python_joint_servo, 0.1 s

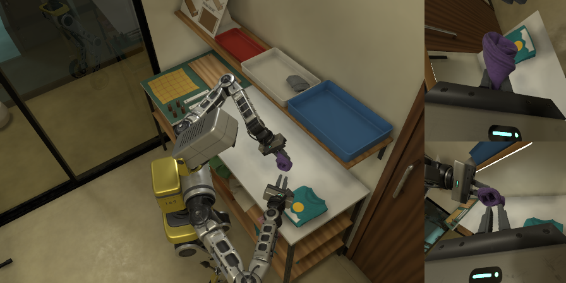R joints 105 75 -114 136 162 -1 119, 399 -85 1094, 47 87 -16, 83 -50 -26, 12. L joints 111 37 -96 121 -105 61 -21, 446 20 1077, 52 -39 -76, -73 26 -63, 13. Torso joints 403. Base. Camera 88 -870 2331, 4 65 -76, 98 -18 -11
right.servo_j([1.840, 1.302, -1.987, 2.375, 2.833, -0.011, 2.076])
right.gripper.move(0.012)
left.servo_j([1.932, 0.642, -1.672, 2.117, -1.833, 1.066, -0.364])
left.gripper.move(0.013)
torso.move(0.403)
base.move(0.000, 0.000, 0.000)

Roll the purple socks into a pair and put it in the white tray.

left.servo_j([2.004, 0.746, -1.649, 2.188, -1.757, 1.169, -0.380])
left.gripper.move(0.006)
